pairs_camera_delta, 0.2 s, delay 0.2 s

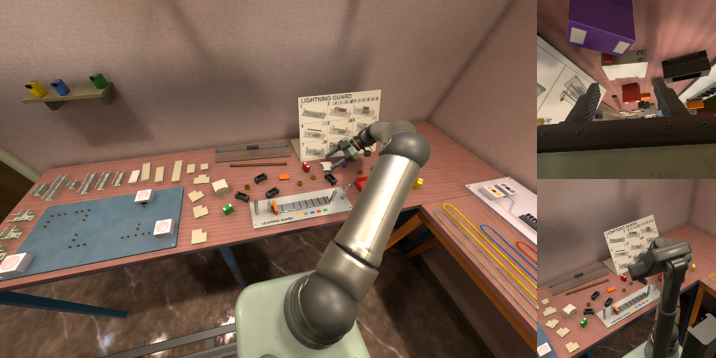R 294 -84 851, -70 52 49, 9 75 -66, 71. Base. Head -12 49. Camera 631, 0 -66 -75

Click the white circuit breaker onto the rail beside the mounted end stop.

position x=+0 y=+19 z=+21 rotation rx=+0.1 ry=+0.0 rz=+0.0 | base forward=+0 left=+0 turn_left=+0.0 | head pan=+0.1 tilt=+0.0
